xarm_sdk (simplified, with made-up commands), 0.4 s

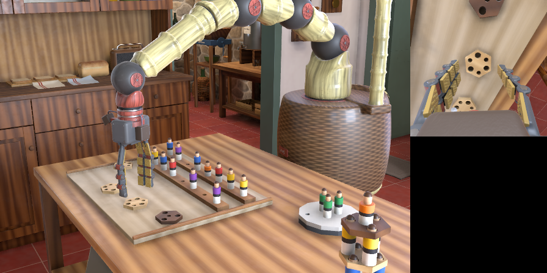R 787 301 70, 0 0 -100, 78 62 0, 74. Base. Camera 981 1478 537, -30 -91 -28, -95 32 -2
arm.set_servo_cartesian([787.3, 300.6, 70.2, 179.8, -0.2, 128.5])
arm.set_gripper_position(476)
base.move(0.0, 0.0, 0.0)

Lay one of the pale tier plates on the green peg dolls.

arm.set_servo_cartesian([787.6, 301.1, 37.2, 179.9, 0.1, 128.5])
arm.set_gripper_position(219)
base.move(0.2, 0.1, 0.0)
